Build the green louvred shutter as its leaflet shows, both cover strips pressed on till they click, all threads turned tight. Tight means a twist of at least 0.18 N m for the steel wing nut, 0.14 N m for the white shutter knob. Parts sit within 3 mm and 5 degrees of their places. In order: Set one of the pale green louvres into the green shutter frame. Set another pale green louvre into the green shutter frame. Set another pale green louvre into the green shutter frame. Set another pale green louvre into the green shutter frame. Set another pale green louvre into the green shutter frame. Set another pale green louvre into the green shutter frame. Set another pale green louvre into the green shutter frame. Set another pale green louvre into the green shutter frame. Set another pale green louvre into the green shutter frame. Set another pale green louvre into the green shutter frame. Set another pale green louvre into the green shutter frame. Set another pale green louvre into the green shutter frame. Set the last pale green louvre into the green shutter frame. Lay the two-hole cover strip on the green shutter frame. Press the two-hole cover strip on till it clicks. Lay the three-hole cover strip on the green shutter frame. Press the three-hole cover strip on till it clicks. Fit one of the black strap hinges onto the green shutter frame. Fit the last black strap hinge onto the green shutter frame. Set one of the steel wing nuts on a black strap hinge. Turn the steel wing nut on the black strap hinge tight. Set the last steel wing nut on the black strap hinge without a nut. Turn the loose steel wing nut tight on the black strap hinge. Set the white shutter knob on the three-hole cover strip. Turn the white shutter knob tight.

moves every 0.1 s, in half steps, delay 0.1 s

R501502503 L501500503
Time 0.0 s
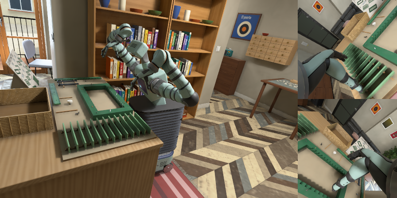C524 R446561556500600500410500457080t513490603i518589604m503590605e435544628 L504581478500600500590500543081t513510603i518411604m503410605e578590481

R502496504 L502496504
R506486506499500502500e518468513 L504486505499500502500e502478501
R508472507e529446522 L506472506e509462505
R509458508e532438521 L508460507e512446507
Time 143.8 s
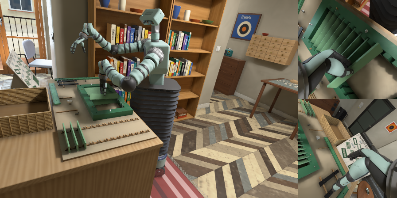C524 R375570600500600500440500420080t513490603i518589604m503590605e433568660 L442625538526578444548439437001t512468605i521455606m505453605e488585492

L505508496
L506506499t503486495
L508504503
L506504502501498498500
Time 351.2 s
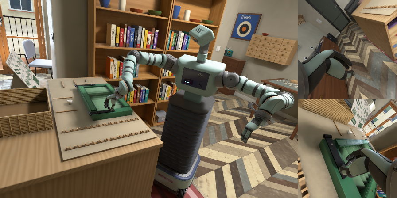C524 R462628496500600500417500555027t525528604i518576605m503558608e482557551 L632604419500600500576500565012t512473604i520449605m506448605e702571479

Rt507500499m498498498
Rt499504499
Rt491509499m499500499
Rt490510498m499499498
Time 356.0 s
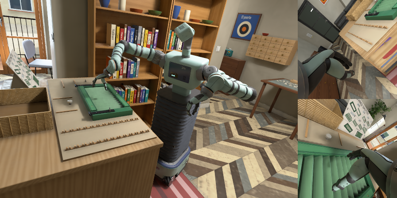C524 R427614552500600500405500530080t512490603i520589604m505590606e452550616 L567597460500600500588500547012t512473604i520449605m506448605e651573496

B475444472
B477448474
B480453477
B483460481
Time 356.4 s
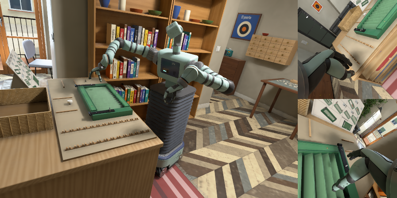C524 R410614588500600500407500537080t512490603i520589604m505590606e440550649 L542597485500600499592500540012t512473604i520449605m506448605e629573513

B486468485
B491478489
B495489494
hold
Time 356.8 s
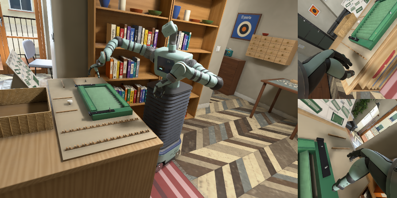C524 R404614604500600500409500541080t512490603i520589604m505590606e436550663 L532597497500600499593500537012t512473604i520449605m506448605e620574522

L500506494
hold
hold
hold
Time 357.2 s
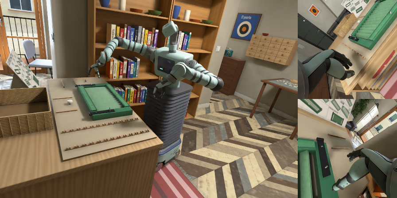C524 R404614603500600500409500541080t512490603i520589604m505590606e436550664 L533598495500600500593500537012t512473604i520449605m506448605e620573522

hold
hold
hold
hold
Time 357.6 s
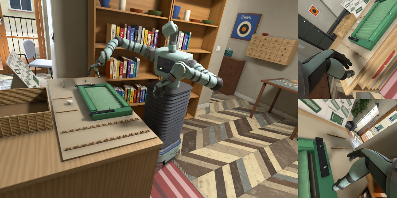C524 R404614603500600500409500541080t512490603i520589604m505590606e436550664 L533597496500600500593500537012t512473604i520449605m506448605e620573522

hold
L494500502 E501500
E516499
E544499
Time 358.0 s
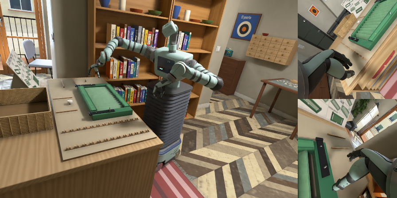C524 R404614603500600500409500541080t512490603i520589604m505590606e436550664 L533597496500600499593500537012t512473604i520449605m506448605e620573522

E577498
E601497
E608497
E595497
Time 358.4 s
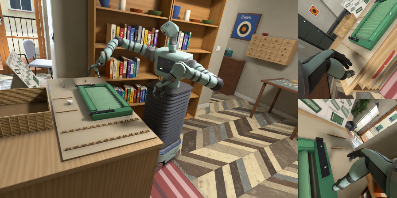C524 R404614603500600500409500541080t512490603i520589604m505590606e436550664 L533597496500600500593500537012t512473604i520449605m506448605e620573522

R496504501 E565498
hold
hold
hold
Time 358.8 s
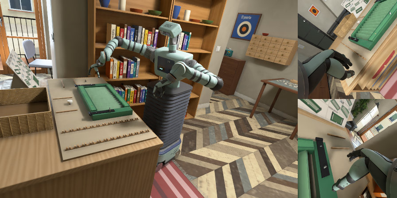C524 R404614603500600500409500541080t512490603i520589604m505590606e436550664 L533597496500600500593500537012t512473604i520449605m506448605e620573522

hold
hold
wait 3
R481506514500486500500t500504501i500497501m500499499
R467508533500470500500t500512501i500489501m500493499
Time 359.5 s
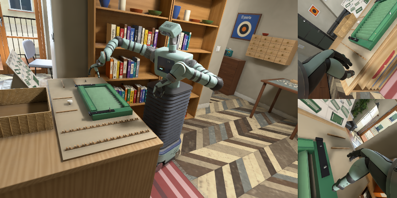C524 R403614604500600501407500536080t513490603i520589604m505589605e436551667 L533597496500600500593500536012t512473604i520449605m506448605e620573522

R457508546500462500500t500516501i500485501m500488500
R450508553498456499500t500514500i500487500m500487500
R448510555498452499500t500512500i500488500m500487500
R448510555498452499500t500513500i500488500m500488500
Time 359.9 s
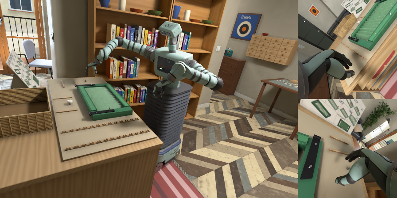C524 R393615616500600500400500504053t513507604i520572605m505575605e436553684 L533597496500600500593500537012t512473604i520449605m506448605e620573522

R447510554498452499500t500514500i500488500m501488500 L497504498
R447512554500452500500t500510500m501488500
R447518554500452500500t500503500i500495500m500495500
R448528552498454499500t500502500i500496500m500495500
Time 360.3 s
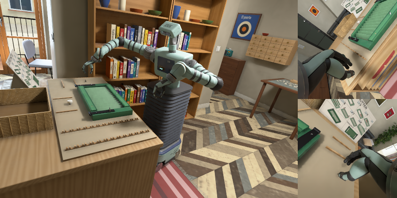C524 R382617628500600501406500467028t513520604i520560605m506561605e438554696 L533597496500600500593500537012t512473604i520449605m506448605e620573522

R457546541498464499500t500502500i500498500m500498500
R470562528498476499500t501513497i499493499m500493498
R481558514498488499500t500501500i500499500m500499500
R491544504500496500500i500501500m500499500
